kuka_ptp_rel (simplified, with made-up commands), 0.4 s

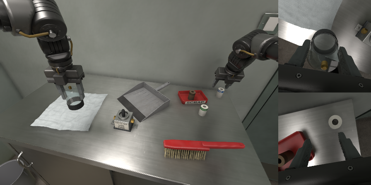R joints 110 37 -124 54 -61 13 128, 718 -503 98, 37 -11 -92, -30 -95 0, 56. L joints 127 19 -122 86 -75 36 147, 573 211 186, 0 0 -100, -9 -100 0, 58. Torso joints 697. Camera 137 -8 509, 80 -7 -59, -9 -100 0

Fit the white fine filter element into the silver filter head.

R: PTP_REL {A1 -0.85, A2 0.31, A3 -0.26, A4 -2.19, A5 0.11, A6 0.35, A7 -0.99}
L: PTP_REL {A1 0.02, A2 0.05, A3 0.01, A4 0.06, A5 0.00, A6 -0.02, A7 0.02}
L: GRIP(50.5)
